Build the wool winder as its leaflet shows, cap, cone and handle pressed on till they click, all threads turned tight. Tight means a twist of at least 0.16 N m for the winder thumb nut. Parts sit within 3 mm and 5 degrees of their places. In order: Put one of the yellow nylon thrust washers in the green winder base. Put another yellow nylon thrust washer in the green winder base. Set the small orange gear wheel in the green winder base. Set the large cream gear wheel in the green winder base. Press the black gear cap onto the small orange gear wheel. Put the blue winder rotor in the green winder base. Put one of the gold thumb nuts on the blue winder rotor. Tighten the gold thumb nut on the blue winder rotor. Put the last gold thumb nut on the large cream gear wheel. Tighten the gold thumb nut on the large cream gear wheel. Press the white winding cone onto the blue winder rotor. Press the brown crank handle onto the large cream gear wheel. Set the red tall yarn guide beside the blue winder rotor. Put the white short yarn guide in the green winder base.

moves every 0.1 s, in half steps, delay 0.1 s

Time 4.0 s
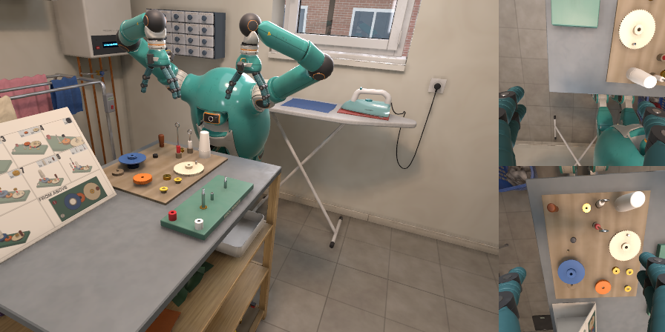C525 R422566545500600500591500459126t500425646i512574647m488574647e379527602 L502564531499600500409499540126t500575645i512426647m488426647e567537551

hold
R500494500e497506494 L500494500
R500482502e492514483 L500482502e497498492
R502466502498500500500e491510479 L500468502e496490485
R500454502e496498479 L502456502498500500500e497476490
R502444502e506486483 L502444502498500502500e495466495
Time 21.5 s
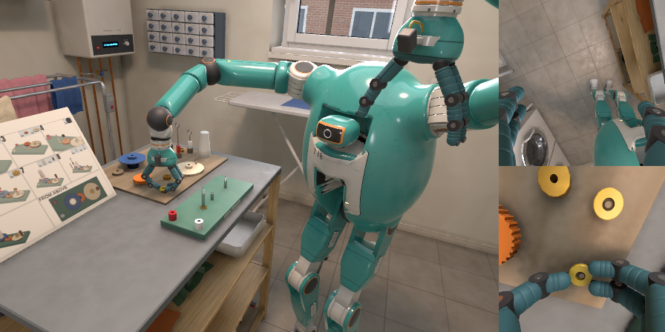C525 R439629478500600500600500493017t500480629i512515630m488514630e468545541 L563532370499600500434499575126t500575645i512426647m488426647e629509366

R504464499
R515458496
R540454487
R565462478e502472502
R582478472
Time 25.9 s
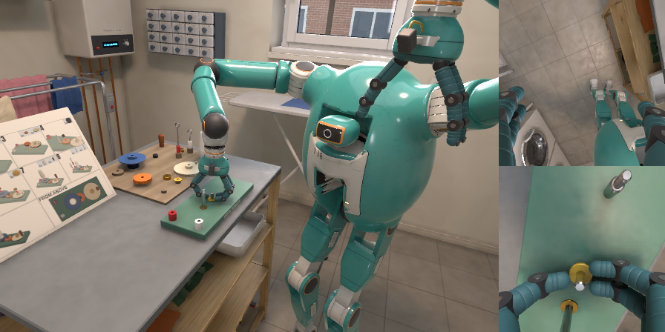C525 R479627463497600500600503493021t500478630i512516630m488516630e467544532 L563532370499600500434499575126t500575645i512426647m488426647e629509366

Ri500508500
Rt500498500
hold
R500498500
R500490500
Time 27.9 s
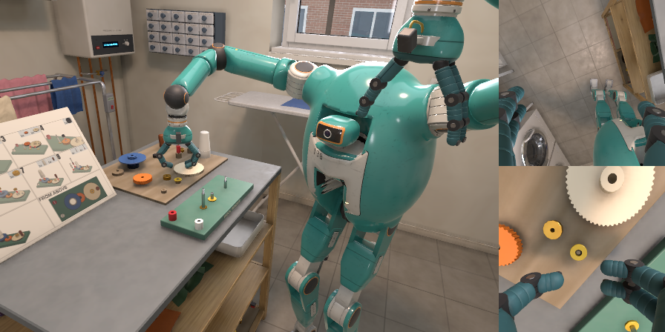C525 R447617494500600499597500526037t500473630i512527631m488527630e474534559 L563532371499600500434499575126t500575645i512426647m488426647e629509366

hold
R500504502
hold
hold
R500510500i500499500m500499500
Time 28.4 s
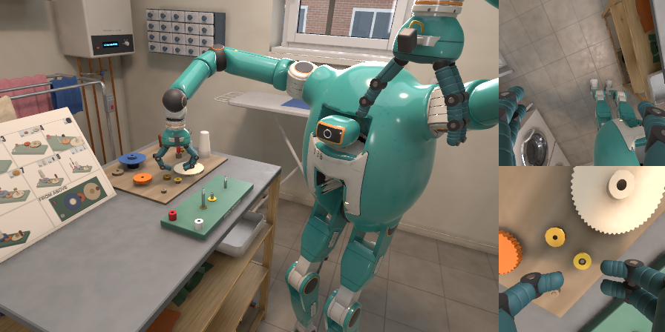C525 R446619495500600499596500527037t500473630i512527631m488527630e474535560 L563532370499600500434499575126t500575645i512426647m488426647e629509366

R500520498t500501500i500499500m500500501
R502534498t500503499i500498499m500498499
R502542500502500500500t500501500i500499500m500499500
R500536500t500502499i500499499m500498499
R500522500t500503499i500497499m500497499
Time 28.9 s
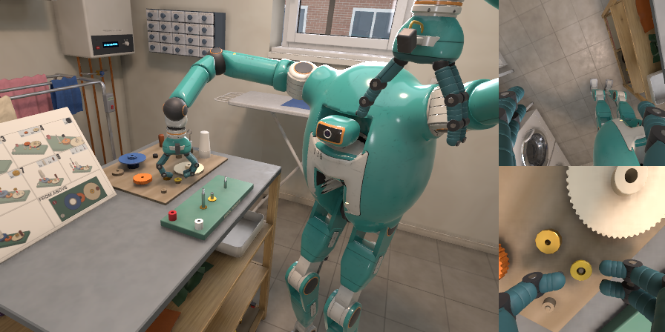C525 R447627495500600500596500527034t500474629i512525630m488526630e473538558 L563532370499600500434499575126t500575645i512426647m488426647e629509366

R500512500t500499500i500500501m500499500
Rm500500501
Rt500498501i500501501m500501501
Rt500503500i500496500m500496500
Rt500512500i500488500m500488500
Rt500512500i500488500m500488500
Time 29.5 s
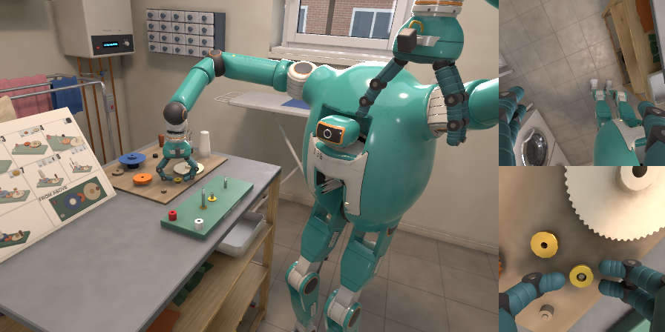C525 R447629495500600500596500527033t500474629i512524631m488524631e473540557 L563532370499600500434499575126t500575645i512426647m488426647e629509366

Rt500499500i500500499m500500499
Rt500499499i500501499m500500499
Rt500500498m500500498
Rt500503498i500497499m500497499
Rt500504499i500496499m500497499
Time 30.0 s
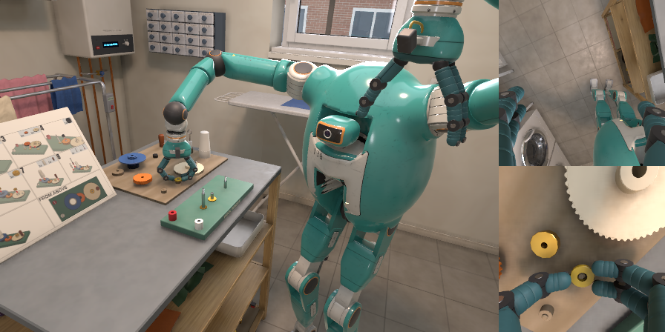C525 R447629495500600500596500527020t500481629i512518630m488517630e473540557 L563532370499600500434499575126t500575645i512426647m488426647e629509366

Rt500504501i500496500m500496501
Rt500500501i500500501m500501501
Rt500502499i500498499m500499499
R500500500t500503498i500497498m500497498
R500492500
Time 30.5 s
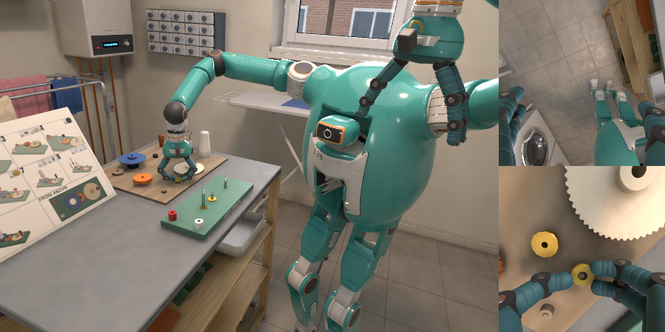C525 R447629495500600500596500527018t500482629i512517631m488517631e473540557 L563532370499600500434499575126t500575645i512426647m488426647e629509366

R500480500t500504498i500496498
R502464500t500505498
R506454499
R525442493500504500500
R550436484500506500500
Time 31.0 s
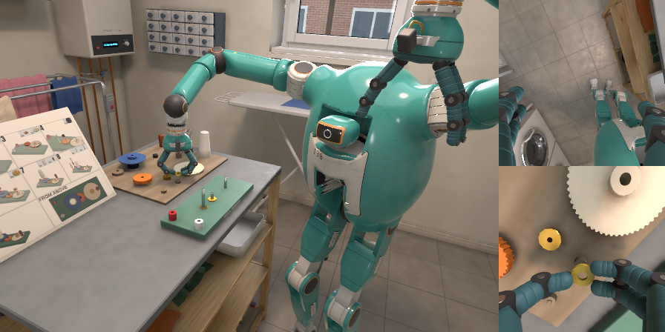C525 R447622495500600500596500527017t500482629i512517631m488516630e474537559 L563532371499600500434499575126t500575645i512426647m488426647e629509366

R573448479500508500500
R592468475500512498500
R600486474500514498500
R600496472500512498500
R594504471500510498500e488500470
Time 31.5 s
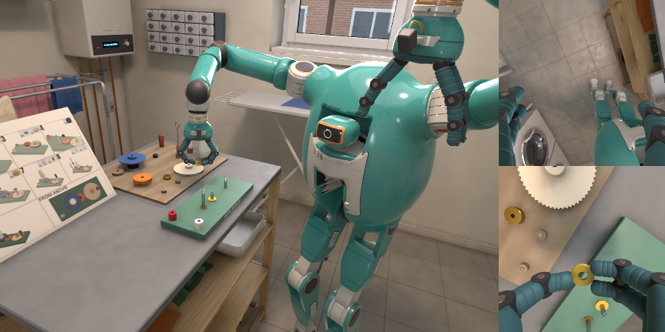C525 R468611489499600500598501518017t500482629i512517631m488516630e475532560 L563532370499600500434499575126t500575645i512426647m488426647e629509366

R584510474500510500500
R563516482500508500500
R535518492500506498500
R516516498
hold
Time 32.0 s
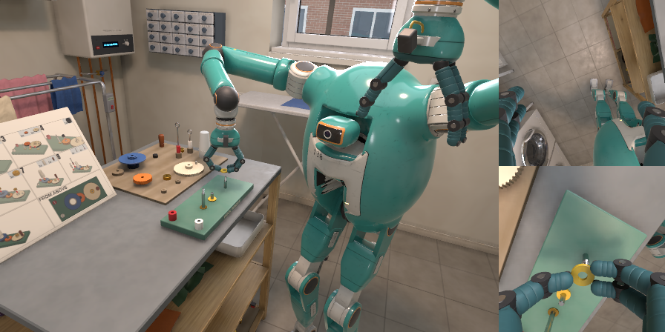C525 R487613483499600500599501510017t500482629i512517631m488516630e472534553 L563532370499600500434499575126t500575645i512426647m488426647e629509366

Rt500505497m500498500
hold
Rt500504498m500496498
R498502500
R498508498500500502500
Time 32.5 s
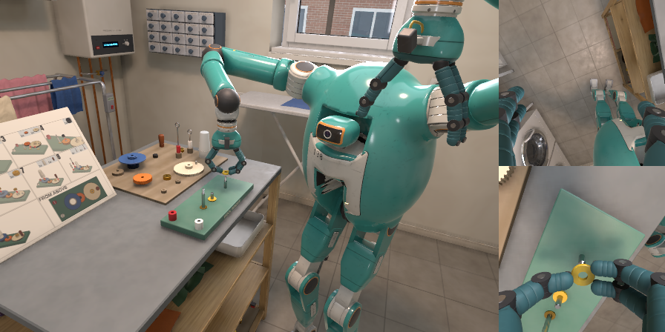C525 R487614483500600500600500510017t500483629i512517631m488517631e471535552 L563532370499600500434499575126t500575645i512426647m488426647e629509366

R500512498500500504500
R500512498
R500510500
R500512500
R500512500
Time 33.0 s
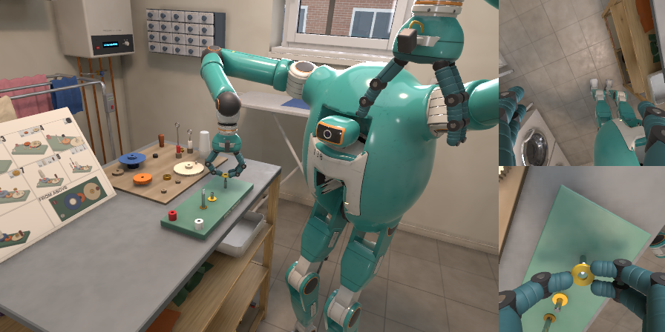C525 R487617482498600500600502510017t500482629i512517630m488516630e471536551 L563532370499600500434499575126t500575645i512426647m488426647e629509366

R500512500
R500512500
R500512500
R500510500
R500510500
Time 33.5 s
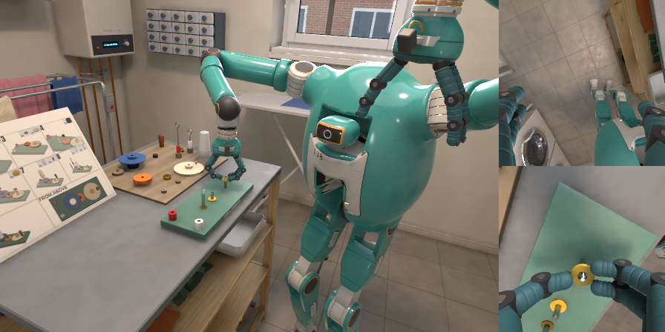C525 R487620482498600500600502510017t500482629i512517630m488516630e471538551 L563532370499600500434499575126t500575645i512426647m488426647e629509366

R500512500
R500512500
R500510500
R500510500
R500512500
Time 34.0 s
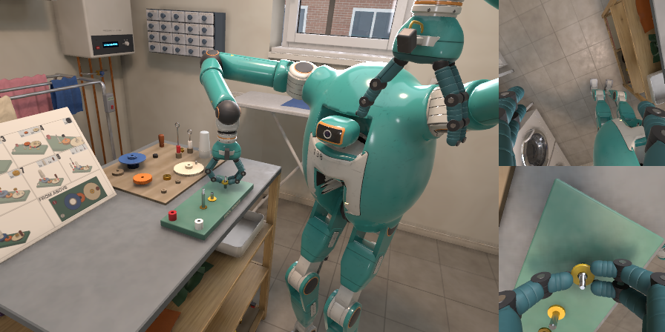C525 R487623482498600500600502510017t500482629i512517630m488516630e470540550 L563532370499600500434499575126t500575645i512426647m488426647e629509366

R500512500
R498512500
R498512500
R500512500
R500508500
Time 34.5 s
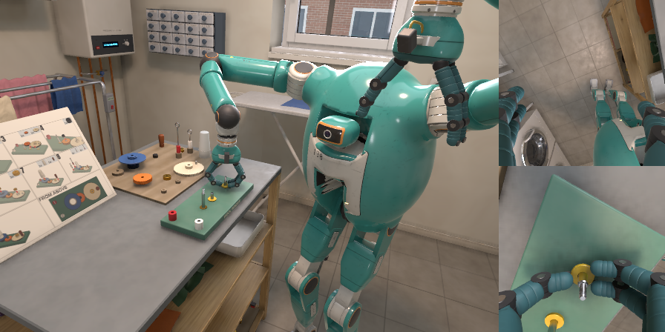C525 R487626483498600500600502510017t500482629i512517630m488516630e470542550 L563532371499600500434499575126t500575645i512426647m488426647e629509366

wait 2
Rt500503499i500497499m500497499
Rt500501500i500499500m500499500
Rt500499500i500501500m500501500
Rt500498500i500502500m500502500
Rt500496500i500504500m500504500
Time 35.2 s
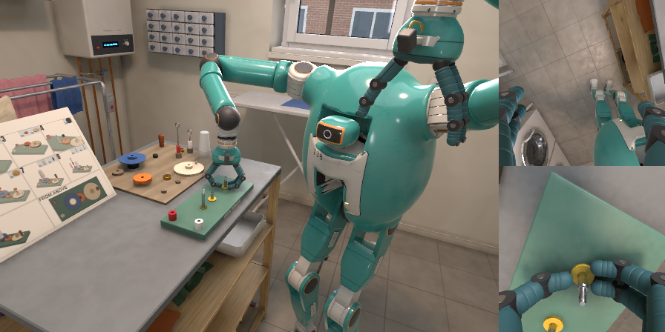C525 R487627483498600500600502510018t500482629i512517631m488517631e470542550 L563532370499600500434499575126t500575645i512426647m488426647e629509366

Rt500492500i500508500m500508500
hold
Rt500496500
hold
hold
hold
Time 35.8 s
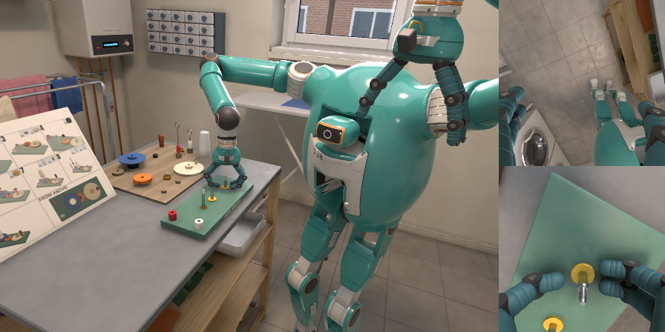C525 R487627483498600500600502510034t500474630i512525631m488525631e470542550 L563532370499600500434499575126t500575645i512426647m488426647e629509366

R500498500
R500494500
R500488500
R500482500
R500474500
R500472500
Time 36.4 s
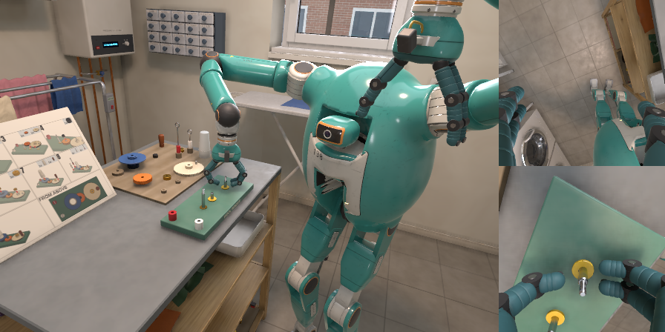C525 R487624483498600500600502510034t500474630i512525631m488525631e470541550 L563532370499600500434499575126t500575645i512426647m488426647e629509366

R500482500
hold
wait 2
Rt500498502i500502502m500502502
Rt500488510i500512510m500512510
Rt500470517i500530517m500530517
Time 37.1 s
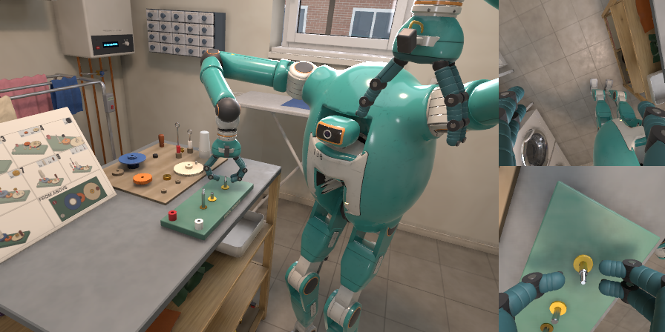C525 R487621483498600500600502510035t500474630i512525631m488525631e471539551 L563532370499600500434499575126t500575645i512426647m488426647e629509366

Rt500461514i500537514m500537514
Rt500465505i500531506m500531506
Rt500479499
Ri500511498m500511498
Ri500506499m500506499
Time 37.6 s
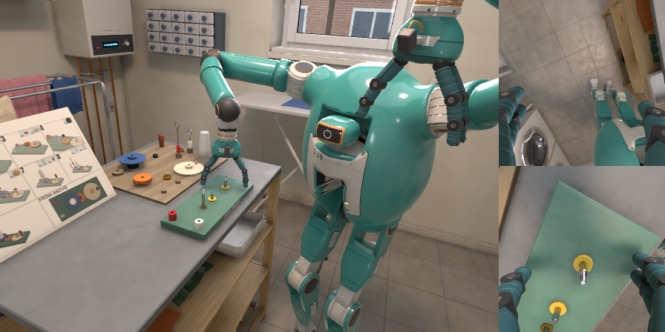C525 R487621482498600500600502510123t500428646i512568648m488568648e471539551 L563532370499600500434499575126t500575645i512426647m488426647e629509366

hold
R500494500
R500484500
R500472500
R502458500
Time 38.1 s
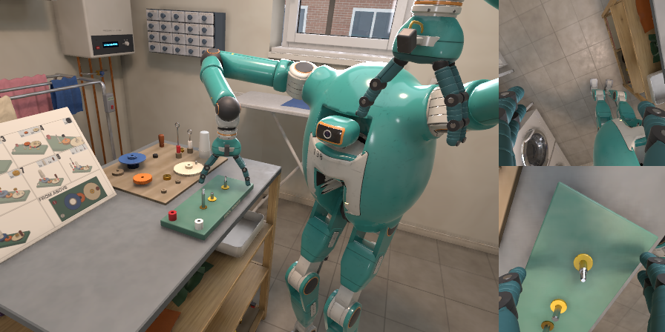C525 R487620482498600500600502510126t500425645i512574647m488574647e471538551 L563532370499600500434499575126t500575645i512426647m488426647e629509366

R490448501500502500500t500509500i500491500m500492500
R469446504500506500500t500512500i500488500m500488500
R441454507500512500500t500511500i500489500m500489500
R414474510500518500500t500508499i500490499m500490499
R400490512500522498500t500507500i500490500m500489500
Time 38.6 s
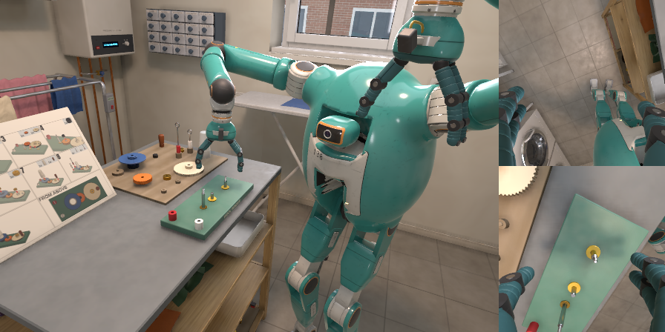C525 R480607483498600500600502505110t500436646i512563647m488563647e473532556 L563532370499600500434499575126t500575645i512426647m488426647e629509366

R396498513500522498500t500506500i500489500m500489500
R396500513500522500500t500506500i500489500m500488500e500498498
R396500511500522502500t500507500i500491500m500496500
R396498511500522502500t500507500i500496500m500496500
R398502514500522500500t500508500i500497500m500497500
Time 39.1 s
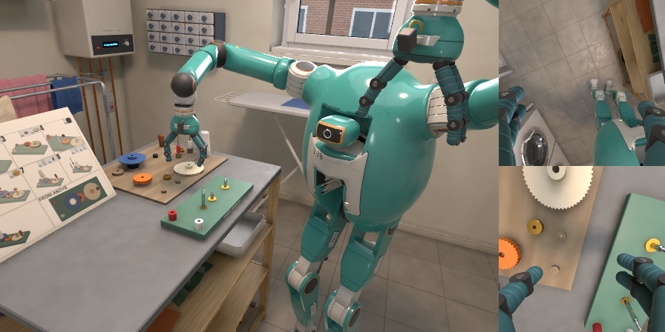C525 R452605487499600500599501484084t500446646i512547647m488548647e474532557 L563532371499600500434499576126t500575645i512426647m488426647e629508366

R394502513500524500500t500499500i500498500
R396506511500524500500t500499500
R408518511500520502500t500503500
R424536509500516502500t500504500i500498500m500498500
R449542506500510502500i500500499m500499500
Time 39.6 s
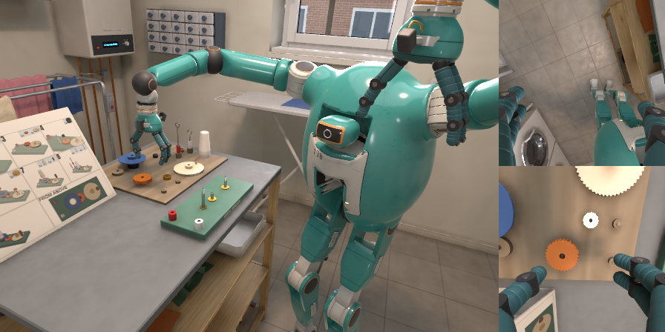C525 R425607491500600500593500464077t500450646i512544647m488545647e470537548 L563532370499600500434499575126t500575645i512426647m488426647e629509366

R473536503500506502500t500502500i500498500m500498500
R492524501t500505500i500496500m500495500
Rt500501500i500501500m500501500
R500502500m500502500
hold
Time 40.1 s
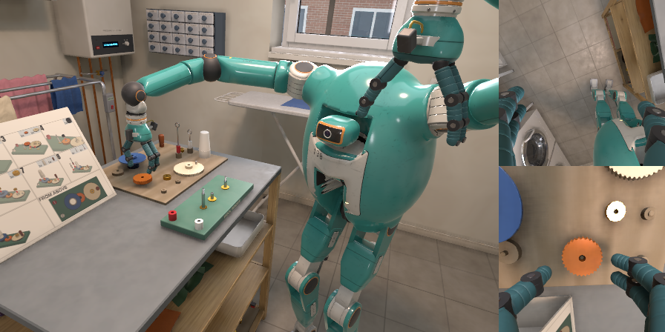C525 R417615492500600500591500459069t500456646i512542647m488542647e469542544 L563532371499600500434499575126t500575645i512426647m488426647e629509366

hold
R500510498
R500520500i500499500e499502494
R500534500t500504500i500496500m500497500
R500542500t500500499i500499500m500500499
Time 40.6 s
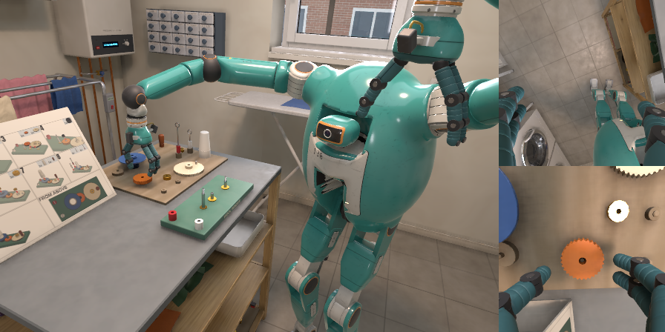C525 R417618492500600500591500459072t500455646i512544646m488544647e469542543 L563532371499600500434499575126t500575645i512426647m488426647e629509366

R502540502t500504500i500497500m500496500
R500524500500500500500t500499500i500501500m500501500
R500510500m500501500
R500504500m500501500
hold
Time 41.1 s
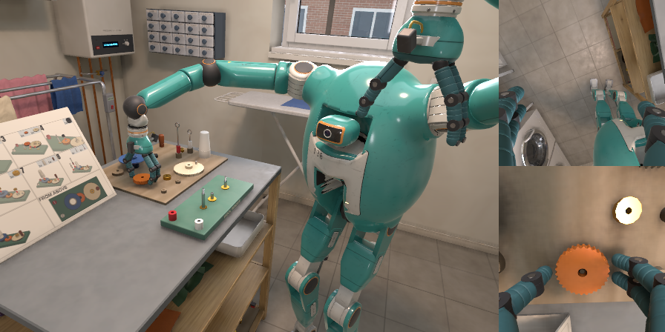C525 R417625492500600500591500459070t500456646i512542646m488543647e468546542 L563532370499600500434499575126t500575645i512426647m488426647e629508366

Rt500504500i500496500m500496500
Rt500512500i500488500m500488500
Rt500512500i500488500m500488500
Rt500502500i500498500m500498500
Rt500507498i500495499m500495499
Rt500514497i500490498m500491498
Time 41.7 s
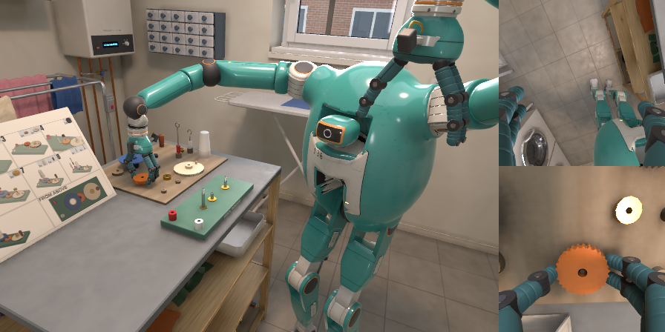C525 R417625492500600500591500459053t500464646i512534647m488534647e468546542 L563532370499600500434499575126t500575645i512426647m488426647e629508366

Rt500517496i500487498m500488498
Rt500515497
Rt500517496i500485497m500486497
hold
Rm500487498
hold
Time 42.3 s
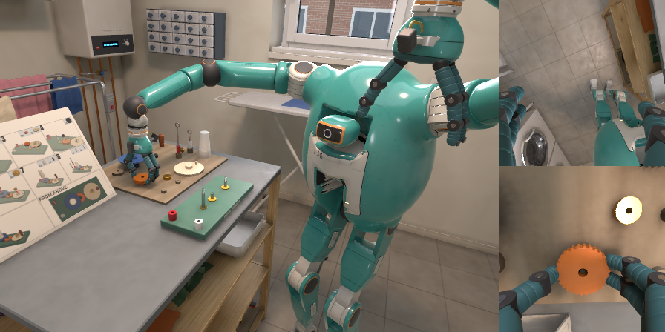C525 R417625492500600500591500459050t500466645i512534646m488533646e468546542 L563532370499600500434499575126t500575645i512426647m488426647e629508366

R500494500
R500488500
R500480498
R502472500
R506460499
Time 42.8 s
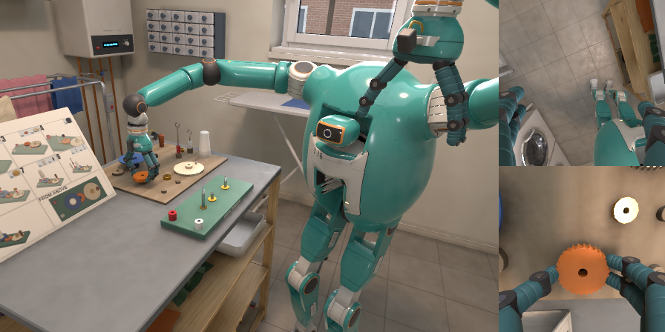C525 R417623491500600500591500459050t500466645i512534646m488533646e468545542 L563532370499600500434499575126t500575645i512426647m488426647e629508366

R515454494
R541454481
R568460470
R585474460e504472515
R592490459e503480506
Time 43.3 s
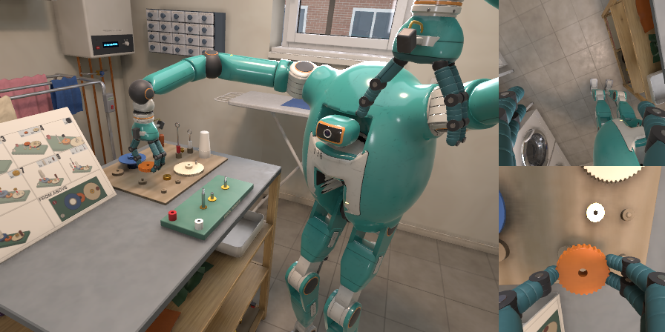C525 R426612488499600500591500459050t500466645i512534646m488533646e470539547 L563532370499600500434499575126t500575645i512426647m488426647e629508366

R596500457e500490500
R594498457e500492496
R596504457
R594496457
R596502457
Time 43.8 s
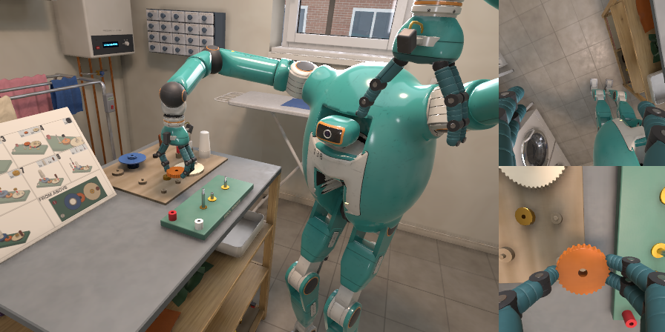C525 R452610476499600500591501459050t500466645i512534646m488533646e470535546 L563532371499600500434499575126t500575645i512426647m488426647e629509366

R594502457
R585506462
R573510467e495502461
R551516476
R526518489
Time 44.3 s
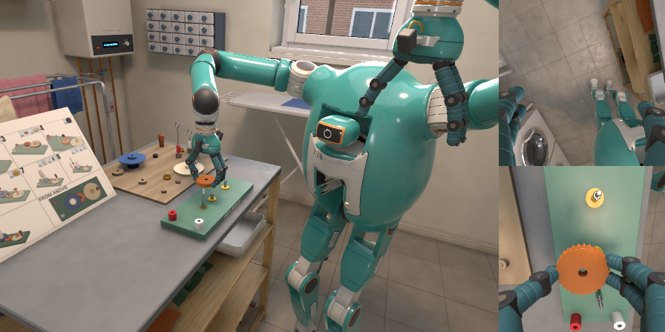C525 R475612465499600500591500459050t500466645i512534646m488533646e468537537 L563532370499600500434499575126t500575645i512426647m488426647e629509366

R508512497
R502504498
hold
R500500500
hold
R498504500
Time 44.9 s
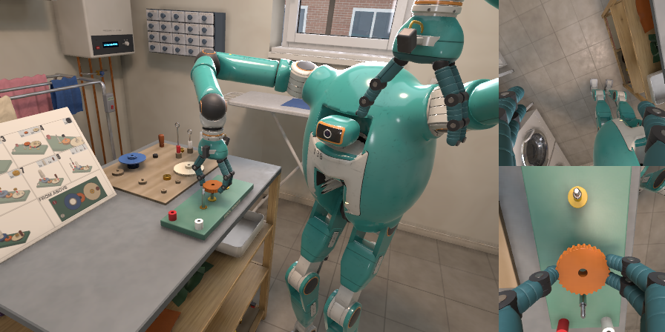C525 R479614463500600500591500459050t500466645i512534646m488533646e468538535 L563532370499600500434499575126t500575645i512426647m488426647e629509366

R498510500
R498512500
R498510500
R500510502
R500512502500500498500
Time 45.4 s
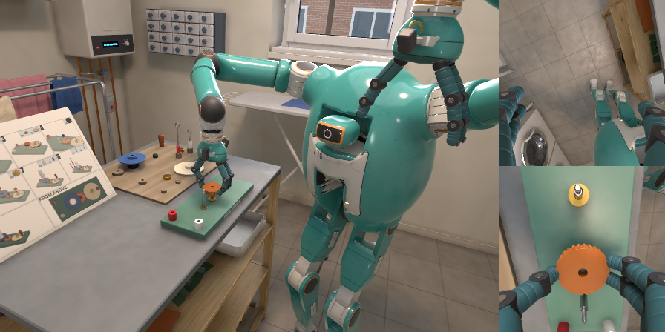C525 R478617463500600500591500459050t500466645i512534646m488533646e468539535 L563532370499600500434499575126t500575645i512426647m488426647e629509366

R500512500
R498512500
R500510500
R500512500
R500512500
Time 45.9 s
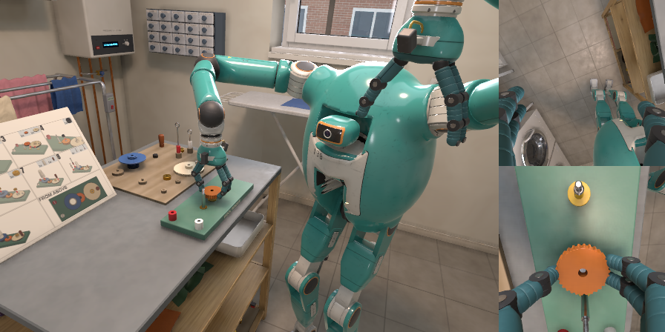C525 R478620463501600500591499459050t500466645i512534646m488533646e467541534 L563532370499600500434499575126t500575645i512426647m488426647e629509366

R500512500
R500510500
R500510500
R500508500
hold
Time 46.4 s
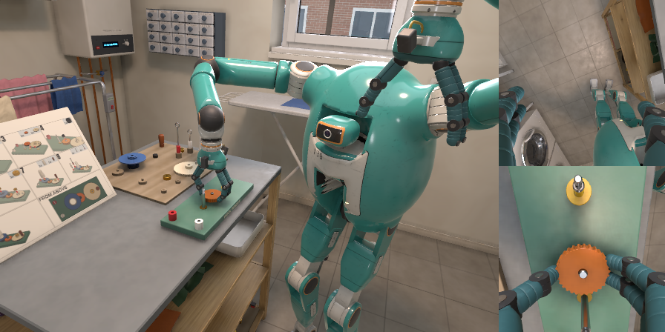C525 R478623463501600500591499459050t500466645i512534646m488533646e467542534 L563532370499600500434499575126t500575645i512426647m488426647e629509366

R500502500
R500500500
hold
hold
Rt500515497i500488498m500489498
Rt500502502i500500502m500500502
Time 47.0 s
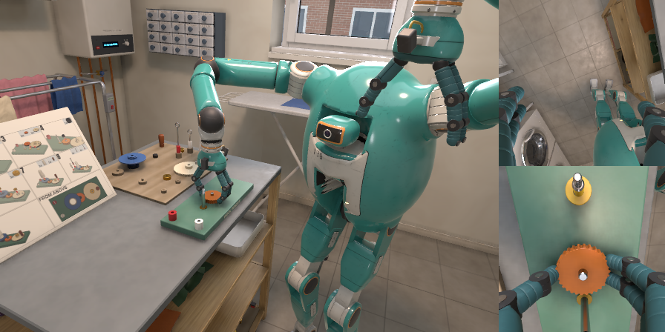C525 R478624463501600500591499459050t500466645i512534646m488533646e467543534 L563532370499600500434499575126t500575645i512426647m488426647e629509366

Rt500482505i500514504m500515504
Rt500466502i500533502m500533502
Rt500463498i500536498m500536498
Rt500477496
Rt500489497i500512497m500512497
